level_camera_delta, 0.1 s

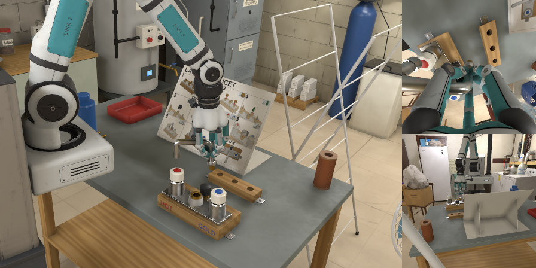R 68 586 1052, 11 99 4, 90 -9 -42, 12, tips 0 -14 146, 13 -4 146, 8 10 146, -9 12 146, -14 -5 147. Base. Camera 1609, 3 45 89, 100 -6 0

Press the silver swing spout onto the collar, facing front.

R490492475497482500499t500522486i471510478m481474476r518475477l533512473 B500500500
